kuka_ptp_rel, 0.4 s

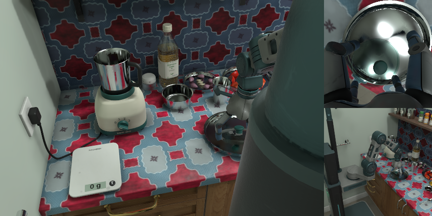R joints 55 -56 15 122 0 43 93, 477 -129 36, 0 0 -100, -3 -100 0, 120, tips 0 -70 158, 97 0 156, 0 69 158, -97 0 156. Torso joints 526. Camera -115 229 660, 78 -13 -62, -19 -98 -4

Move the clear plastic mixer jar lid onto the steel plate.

PTP_REL {A1 -0.15, A2 0.26, A3 1.98, A4 0.71, A5 -0.02, A6 -2.72, A7 -0.10}
GRIP(104.8)
SET_thumb({thumb_x 0.0, thumb_y -1.8, thumb_z 0.9})
SET_middle({middle_x 0.0, middle_y 2.7, middle_z 0.7})
